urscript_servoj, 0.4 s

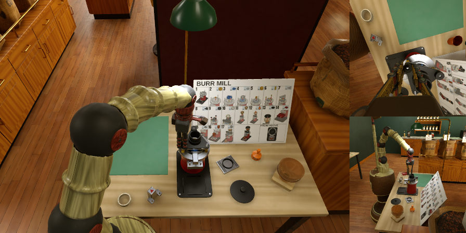R joints 59 -1 28 98 0 55 -108, 290 -429 237, 0 0 -100, 76 -65 0, 26. Torso joints 144. Base. Camera -230 -119 1084, 59 -31 -75, -47 -88 -1
servoj([1.0266, -0.0173, 0.4937, 1.7018, -0.0020, 0.9638, -1.8920])
rq_move(205)
set_torso([0.144])
set_base([0.000, 0.000, 0.0000])

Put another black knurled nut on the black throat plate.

servoj([1.0270, -0.0125, 0.4901, 1.6969, 0.0013, 0.9760, -1.0372])
rq_move(226)
set_base([0.000, 0.000, 0.0001])
